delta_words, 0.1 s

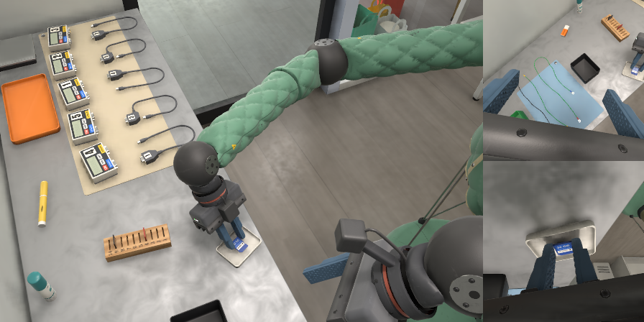R -15 866 460, 34 89 -30, 66 -1 75, 23. L 69 520 183, -68 73 7, 42 30 86, 110. Camera 892, 0 79 61, 100 0 0

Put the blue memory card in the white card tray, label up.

R right 1 down 5 tipaway 0 close 23 L right 1 tipaway 0
